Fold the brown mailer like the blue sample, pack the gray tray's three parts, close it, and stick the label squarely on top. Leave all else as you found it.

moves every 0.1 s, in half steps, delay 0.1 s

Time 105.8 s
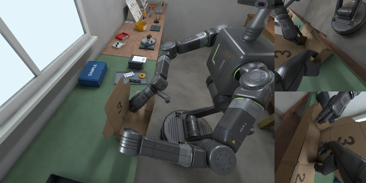C548 R496655363463588530436499423036t515521624i524572625m506572625r490541566l478540559e553607443 L488658305467593485470474408023t522434607i522392623m503400625r490460566l479461560e567619283

R506432499e490462500
R511446495498500499500e494474498
R524462483491500499500e497490498
R543480466481500499500e501506498
R564494452476498500500
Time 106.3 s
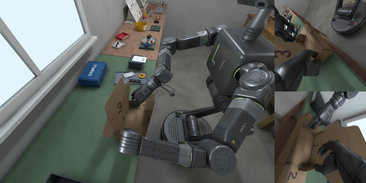C548 R500643361463589527436496423036t515521624i524572625m506572625r490541566l478540559e552601444 L488658305467593485470474408023t522434607i522392623m503400625r490460566l479461560e566619283

R577498441471496500500
R581502434467496499500
R577504429465496498500
R566510422464496500500
R552514414462494503500e523550463
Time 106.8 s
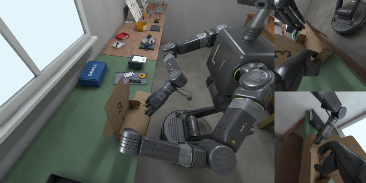C548 R520643343463593501438476425036t515521624i524572625m506572625r490541566l478540559e554610442 L488658305467593485470474408023t522434607i522392623m503400625r490460566l479461560e566619283

R538524417463492504500
R525534425466492503500
R508548442472494505500
R489556463479496505500
R474552485488498504500
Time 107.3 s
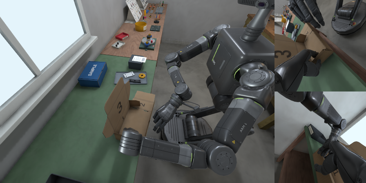C548 R527651323460588473443453432036t515521624i524572625m506572625r490541566l479540559e561624433 L488658305467593485470474408023t522434607i522392623m503400625r490460566l479461560e566619283

R467532499e505508496
R469512506
hold
hold
hold
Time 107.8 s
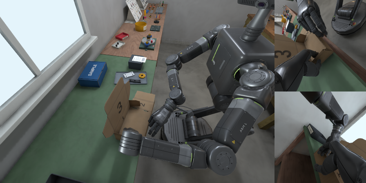C548 R521657322459586470444450434036t515521624i524572625m506572625r490541566l479540559e563627433 L488658305467593485470474408023t522434607i522392623m503400625r490460566l479461560e566619283

hold
hold
R496502502
R493502503
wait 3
R493500503 L503522507
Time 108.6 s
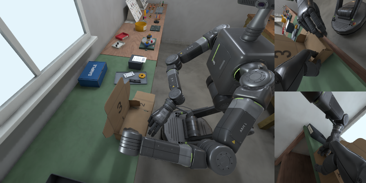C548 R521657323459586470444450433036t515521624i524572625m506572625r490541566l479540559e563627433 L488658305467593485470474408023t522434607i522392623m503400625r490460566l479461560e566619283

R489500505 L503516507
R487500505 L501512506
R487500508 L501510506
R488498507 L501510506
R489498505 Li500501500m502503500
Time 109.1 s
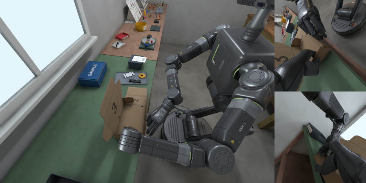C548 R518657324459586470444450434036t515521624i524572625m506572625r490541566l479540559e563627434 L488657307467593484470474408018t523428602i522391623m502399625r490460566l479461560e566619284

R493498500 L502510494t504483472i500499499m504505500
Lt504483471m505508500
Rm500501500 Li500501500m506512500
Lt505483470i500502501m506517500
Lm505518501
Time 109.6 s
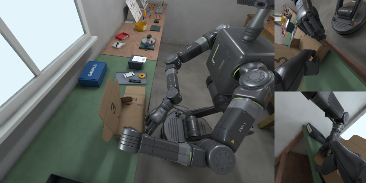C548 R517657324459586470444450434035t515521624i524572625m506572625r490541566l479540559e563626433 L487657307467593484471474408019t523427601i521389622m503397624r490459566l479461560e566619283

hold
Rm500502501
hold
L505510496491496492500
R499500502m500502500 L504508501487496494500
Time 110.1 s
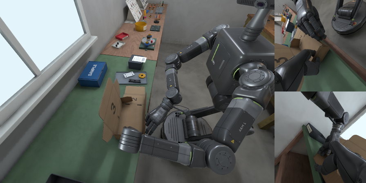C548 R517657324459586469444450434035t515522624i524572625m507572625r490541566l479540559e563626433 L487657307467593484471474408018t524427600i521390622m504398625r490459566l479461560e566619283

L505506503485496494500
L505506503482496495500
L504506501483496493500
L504508501486498493500
Rm499502501
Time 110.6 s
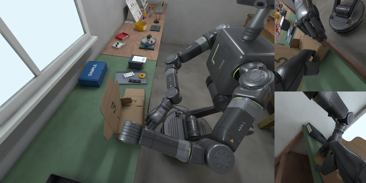C548 R517657324459586470444450434036t515522624i524572625m507573625r490541566l479540559e563626433 L487657308466591475472465411018t524426600i521390622m504398625r490459566l479461560e566618284

L505510496492496494500
Lt504483470m499504501
Lt504483468m498507501
Rm500501500 Lm498510501
Lt500499499i501508503m500506501
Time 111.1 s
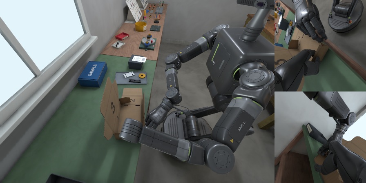C548 R517657324459586470444450434036t515522624i524572625m506573626r490541566l479540559e563626433 L488657308466590474472464411018t524425599i520388621m501396625r490459566l479461560e566619284

Lt496522519m502505502
Lt495531523i502507503m504504502
Lt495529518i502505502m505502501
Lt500500499i501504502m505500501r500499501
Lt502485491m505497500
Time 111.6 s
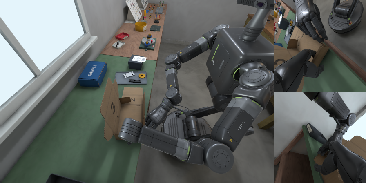C548 R517657324459586470444450433036t515522624i524572625m506574626r490541566l479540559e563626433 L488657308468591473472464411044t519452620i521391623m504397626r490460566l479461560e565618284

Rm500500499 Lt502483491m503496499r500500501
Lt502490494m501497498
Rm500499500 Lt501495496m497499497
Lm496501499
Lm497502501
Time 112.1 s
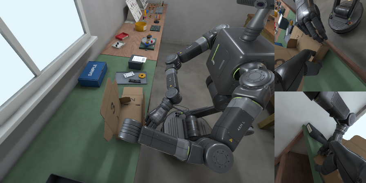C548 R517657324459586470444450433036t515522624i524572625m506573625r490541566l479540559e563626433 L488657308468591473472464411028t522434609i521390623m504393623r491460566l479461560e565618284

hold
Li502504502
hold
Lt498512510
hold
hold
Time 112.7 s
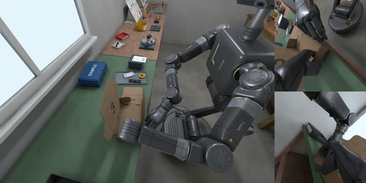C548 R517657324459586470444450433036t515522624i524572625m506573625r490541566l479540559e563626433 L488657308469591473472464411032t521440614i521390623m502395625r490460566l479461560e565618284

hold
hold
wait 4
L504508501505494496500
L505510506515488493500
L508510510521484495500
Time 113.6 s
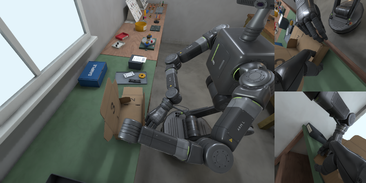C548 R517657324459586470444450434035t515522624i524572625m506572625r490541566l479540559e563626433 L488657309470592475474467409037t520446619i521392623m502395625r490460566l479461560e565619284

L508512510521482497500i501500500
L508512510521482497500i501500500
L508512510517484497500i501501500
L505510506509490497500i501503501
Rm500501501 L505508503
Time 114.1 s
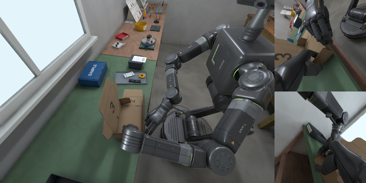C548 R517658324459586470444450433035t515522624i524572625m506572625r490541566l479540559e563626433 L489658311474596488486485402036t520446619i523395625m502395625r491460566l479461560e568622283

L503506502499500497500
Lr500500501
Rm500501500
R505486511500502500500t500494500i500505500m500507500 Lr500501501
R515460525499508497500t500489500i500511500m499514499
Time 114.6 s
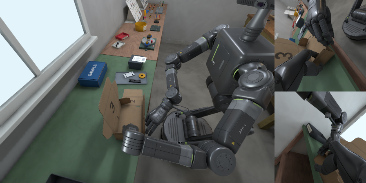C548 R517657324459586470444450434035t515522624i524572625m506572626r490541566l479540559e563626433 L490659312475596490488487402035t520446619i523398625m502395625r491460566l479461560e569622283

R513450538497518493500t500484500i500515500m499520499
R502462547497528491500t500483500i500517500m499521499e493492517
R491482552496534488500t500483500i500517500m500515500e490486515
R488488553496536488500t500483499i500516499m501513500e490484510 L503506499
R488490553496536488500t500488498i500511498e493488510 Li500498499
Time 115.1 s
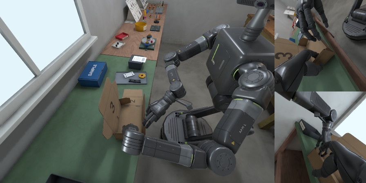C548 R518650333460588475431453446082t515500625i524595626m505599625r490541566l479540559e561625438 L490659312475596490488487402034t520446619i523398626m502395625r491461566l479461560e569622283

R487488554496536488500i500505499e490484510
R486490559496536488500e490484510
R487492559498536489500e493488510 Li500497499
R484494559495536489500e490482510
R483498561494536491500e491484513 Li500496499r500500501
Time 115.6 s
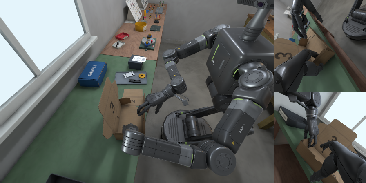C548 R514648348463591484413460472096t515488623i524606624m506606625r490541566l479540559e559622442 L490659312475596490488487402034t520446619i523398626m502395625r491461566l479461560e569622283

R479500563496536492500e495494514
R476504566496536492500e494490515
R474506570493538493500e494486520 Li500501500
R474506570492538494500e496492519
R473506561495532494500e497496515 Li501501500
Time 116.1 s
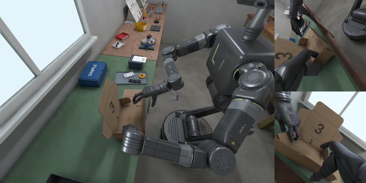C548 R508649366466593491406466507096t515488623i524606624m506606625r490541566l479540559e557618448 L490659312475596490488487402036t520446618i523394624m502395625r491462566l479461560e569622283

R468506546496524495500e492484512
R462504530496514495500e491476506
R461506514497506493500e493482500
R468504507499502494500
R484502501 Li500500501r500500501
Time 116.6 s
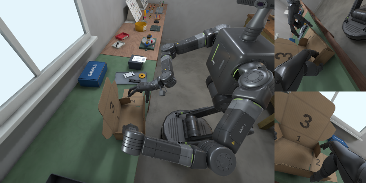C548 R499651374470595492407472523096t515487622i524606624m506606625r490541566l479540559e555615450 L490659312475596490488487402036t520446618i523394624m502395625r491462566l479461560e569622283

Rt500502501
Rt500503501
hold
Rt501504501
R499502502499500497500t501504501 Li500501500
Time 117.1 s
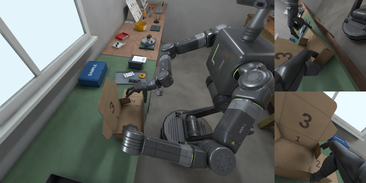C548 R498651374470595492407473523096t515486622i524606624m506606625r490541566l479540559e555615450 L490659312475596490488487402036t520446618i523394624m502395625r491462566l479461560e569622283

R496506502496500488500e494482501
R495508504495500479500t501504501e492474502 Li500501500
R495506504495500479500e493480500 Li500501500
R496506502496500485500
R499500502 L503506499r499500502
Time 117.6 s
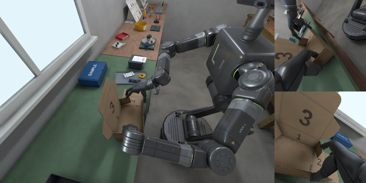C548 R497653374481598490404484523096t515488623i524606624m506606625r490541566l479540559e554611450 L490659312475596490488487402035t520446618i523397625m502395625r491462566l479461560e569622283

Rt500503500
hold
hold
Rt500502501
Lr500500501
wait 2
Rt500503500
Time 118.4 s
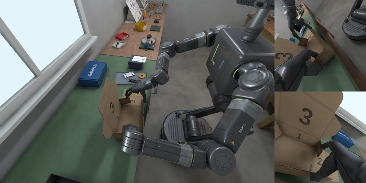C548 R497653374484598489404487523096t515489623i524606624m506606625r490541566l479540559e554611450 L490659312475596490488487402035t520446619i523398625m502395625r491462566l479461560e569622283

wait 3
Rt500503501
hold
hold
Li499500500
Rt500502501
hold
Rt500502500
hold
hold
Rt501502501
Lr500499502
hold
hold
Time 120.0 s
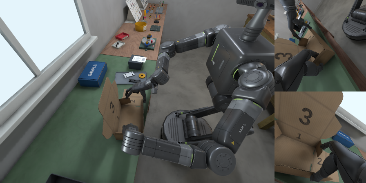C548 R497653374484598489404487523096t515490623i524606624m506606625r490541566l479540559e554611450 L490659312475596490488487402035t520446619i523397625m502395625r491462566l479461560e569622283

hold
Rt500502500
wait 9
Rt501502501
hold
hold
hold
hold
hold
Rt500502500
R502498501502500504500
R503494499508500510500
R504492498513500513500
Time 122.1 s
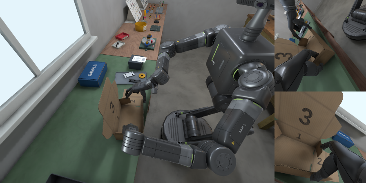C548 R497653374483598489404486523096t516490623i524606624m506606625r490541566l479540559e554611450 L490659312475596490488487402035t520446619i523397625m502395625r491462566l479461560e569622283

R502494494513494509500
R500498493513490502500
R498500496508492496500
R498500499506496492500
R500502500502500489500
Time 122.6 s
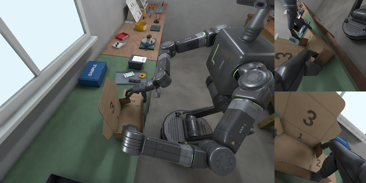C548 R497652373479598498404480517096t515490623i524606624m506606625r490541566l479540559e554610447 L490659312475596490488487402035t520446619i523397625m502395625r491462566l479461560e569622283

R500502500500500490500
R502502501497500493500
Rt501502501
Rm500499501 Li499501500
hold
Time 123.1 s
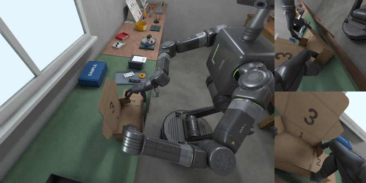C548 R497652373484599499403485517096t515490623i524606624m506607625r490541566l479540559e554609446 L490659312475596490488487402035t520446619i523397625m502395625r491462566l479461560e569622283

Rt500502500
Rm500498501
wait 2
Rm501498501
hold
Rm501497501
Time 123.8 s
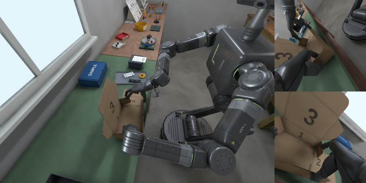C548 R497652373484599499403484517096t515490623i524606624m506607625r490541566l479540559e554609446 L490659312475596490488487402034t520446619i522398626m502395625r491462566l479461560e569622283

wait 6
Rm500497501 Li501500500
Li501500500
Li500500499r500499502
hold
hold
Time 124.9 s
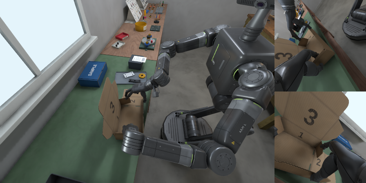C548 R497652373484599499403484517096t515490623i524606624m507607625r490541566l479540559e553609446 L490659312475596490488487402034t520446619i523399626m502395625r491462566l479461560e569622283

hold
hold
Rm499497501
hold
hold
hold
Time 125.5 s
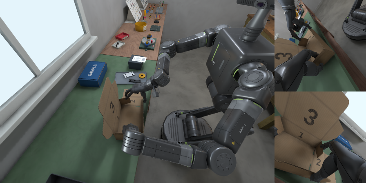C548 R497652373484599499403484517096t515490623i524606624m506607625r490541566l479540559e553609446 L490659312475596490488487402034t520446619i523399626m502395625r491462567l479461560e569622283

hold
hold
Rm501496502
hold
Rm501496501
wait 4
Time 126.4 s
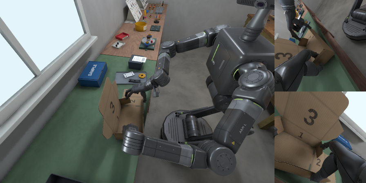C548 R497652373484599499403484517096t515490623i524606624m507606626r490541566l479540559e553609446 L490659312475596490488487402034t520446619i523399626m502395625r491462567l479461560e569622283

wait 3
Rm499497501
hold
hold
R502506501499500494500t501506502i500497501m500492500 L502504501
Rm500491500 L502500501
R503508502498500492500m500491500 Lr499500502
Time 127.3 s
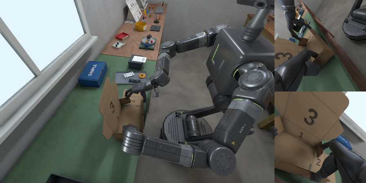C548 R497652373485599499403485517096t515491623i524604625m506604625r490541566l479540559e553609446 L490659312475596490488487402034t520446619i523399626m502395625r491462567l479461560e569622283

R503506502497502491500
R503506502t500503500
R503506502499500494500t500503500
Rm501498501
R502506501499500497500m501499501
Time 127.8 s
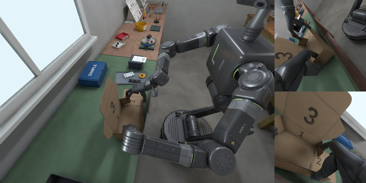C548 R498653373488599498402489517092t516494623i524603625m506598625r490541566l479540559e554609446 L490659312476596490487487402033t520446619i522400626m502395625r490462568l479461560e569622283

Rm501501501
Rm500502501
Rm500503501
Rm501504501
Rm501504501
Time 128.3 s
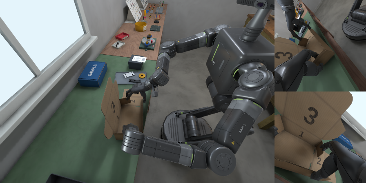C548 R498653373488599498402488517092t515494624i524603625m506599625r490541566l479540559e554609446 L490658312476596490488486402033t520446618i522400626m502395625r490462568l479461560e569622283

Rm501505501
Rm501506501
hold
Rm502507500
hold
Rm502508499
hold
Rm502509499
Rm503509499
R499506502
Rm503509499
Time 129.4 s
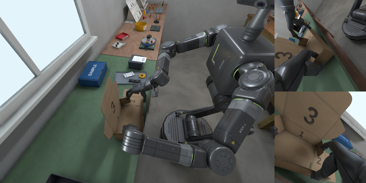C548 R498653373488599498402488518093t516495624i524603625m506601625r490541566l479540559e554609446 L490658312476596490488486402033t520446618i522400626m502395625r490462568l479461560e568622283

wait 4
Rm503508500
hold
Li500499500
hold
hold
Rm503507499
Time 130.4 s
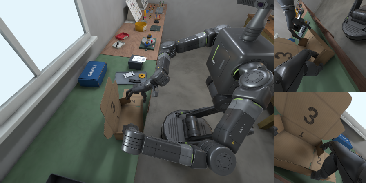C548 R498652373488599499402488518093t516495624i524603625m506603626r490541566l479540559e554609446 L490658312476596490488486402034t520446618i522398626m502395625r490462568l479461560e568622283

hold
R499508502
R501508503
R501510503
R501512503
Rm502506500
Rm502505500
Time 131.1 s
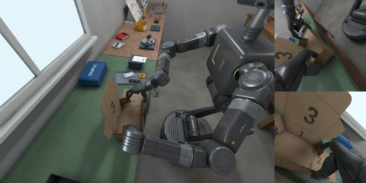C548 R499653373487599498402488518093t516495624i524603625m507604625r490541566l479540559e554610446 L490658312476596490488486402034t520446618i522398625m502395625r490462568l479461560e569622283

R499510502
Rm502504500
hold
Rm502503500
hold
Rm501503501
Rm501502501
hold
hold
Rm502501501
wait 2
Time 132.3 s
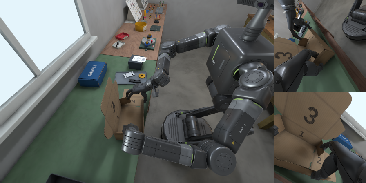C548 R499653373487599499402488518093t516495624i524603625m506604625r490541566l479540559e554610446 L490658312476596490488486402034t520446618i522398625m502395625r490462568l479461560e569622283

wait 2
Rm502501501
hold
Rm501501501
Rm501501501
hold
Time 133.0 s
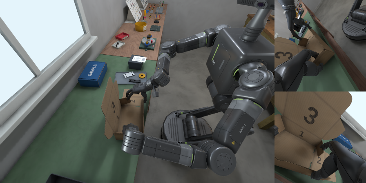C548 R499653373487599499402488517093t516495624i524603625m507603625r490541566l479540559e554610446 L490658312476596490488486402034t520446618i522398625m502395625r490462568l479461560e569622283

hold
Rm501502500
Rm501503500
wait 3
Rm501504500
hold
Rt501500500
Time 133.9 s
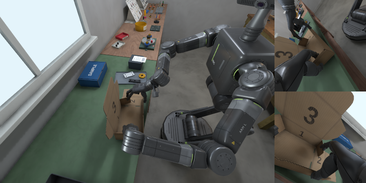C548 R499653373488599498402488517092t516495624i524603625m506602625r490541566l479540559e554610446 L490658312476596490488486402035t520446618i522398625m502395625r490462568l479461560e569622283

hold
hold
Rm502504500
hold
Rm502505500
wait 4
Rt501500500
hold
hold
Rm502505500 Lt502491494i499503501m502503501r500497498
Lt503487490i500499499m502518500
Rt501501500 Li500500499m501519501r500498499
Rm502506500 Lt503487488i500498499m499515501
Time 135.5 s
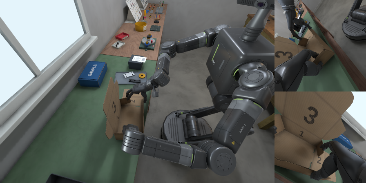C548 R499653373488599498402488518093t516495624i524603625m506602625r490541566l479540559e554610446 L490659312476596490487486402023t521440614i522399626m504405625r490459566l479461560e569622283

L500500500t503482484i500498499m499514501
Rt501500500 Lt503479481m499515500
Lt504476478m499516499
Lt505473473m499517498
Lt505473471
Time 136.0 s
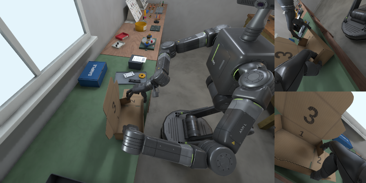C548 R499653373488599499402488518093t517495624i524603625m506602625r490541566l479540559e554610446 L490659312475596489487486402015t521438613i521403627m503412627r490458567l479461560e569622283

hold
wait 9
L499504504
L499506504
L499510504
L499512504
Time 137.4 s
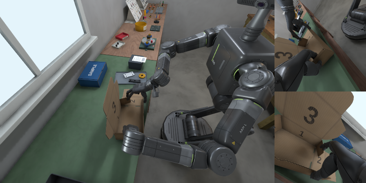C548 R499653373488599498402488518093t517495624i524603625m506603625r490541566l479540559e554610446 L490659311474596490486486402014t521436612i521403627m502412627r490458567l479461560e569622283

Rt499498501 L501516503t500493494i500499500
Rt498497500 L501518503499496497500t501491493
L501520503t501489491
Rt499499500m502505499 L500522500t502484488m500514498
L500526500t503480483
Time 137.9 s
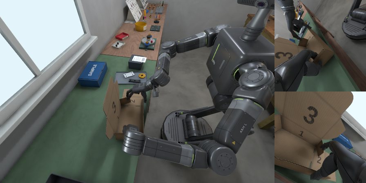C548 R499653374488599498402488518096t515492624i524603625m506603625r490541566l479540559e554610446 L490659312474596491486487402016t521439613i521402627m502414628r491458566l479461560e569622283

Lt504476479m500515498
Rm502504500 L500528500
hold
Lt500493494
Rm502503500 Lt501489490
Lt502485485
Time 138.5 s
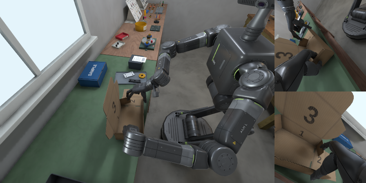C548 R499653373488599498402488518096t515491624i524603625m507604625r490541566l479540559e554610446 L490659312473596492486488402015t521438613i521402627m502414628r490458566l479461560e569622283

Rm502503501 Lt503480480
Rt501503500m501503501 Lt503476476
Rt501505500 Lt503475475
hold
hold
